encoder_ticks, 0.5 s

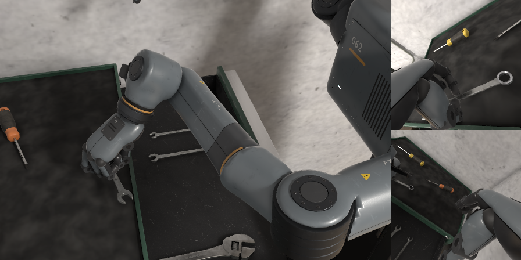R joints 40 122 -15 111 -67 69 -157, 461 -294 387, 0 0 -100, 100 0 0, 96, tips 17 -13 122, 29 106 124, 6 107 125, -18 107 121. L joints 82 30 -76 93 50 -96 105, 625 -26 161, 0 1 -100, -90 -44 -1, 0, tips 17 -35 108, 25 -55 109, 6 -45 64, -13 -42 57. Torso joints 657. Camera 582 502 772, -17 -69 -70, -97 23 1
2499,3436,1877,3314,1291,2829,267,96,17,-13,122,29,106,124,6,107,125,-18,107,121,2987,2390,1182,3106,2622,959,3237,0,17,-35,108,25,-55,109,6,-45,64,-13,-42,57,657

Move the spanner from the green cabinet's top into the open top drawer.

2499,3436,1877,3314,1290,2828,267,96,17,-13,122,29,106,124,6,107,125,-18,107,121,2976,2448,1199,3227,2614,1006,3146,0,19,-46,102,24,-45,102,6,-45,63,-13,-43,56,657
